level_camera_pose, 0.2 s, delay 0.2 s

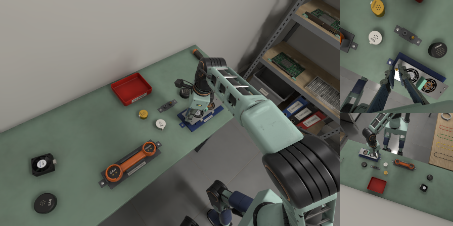R 186 666 408, 0 100 1, 11 -1 99, 14. Base. Camera 722, 13 84 52, 99 -15 0
R547666352500600501511499599014 B500500500

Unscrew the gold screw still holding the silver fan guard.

R547666353500600501583499556023
